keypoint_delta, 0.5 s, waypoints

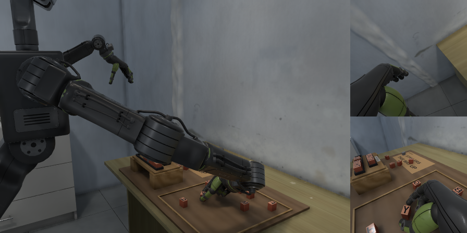R 90 430 821, -65 72 22, 28 -4 96, 18, tips 14 24 124, 15 71 125, 7 44 69, -10 42 61, -21 40 55. L -281 108 1430, -1 100 0, -81 -1 -59, 96, tips 15 12 123, 21 -106 124, 4 -106 125, -13 -107 122, -28 -104 102. Base. Camera 462, 0 20 98, 100 1 0

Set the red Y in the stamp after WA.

R481463504533528488535527496t501498500i500501500m499500505r500499505l500500503 L499500500 B500500500
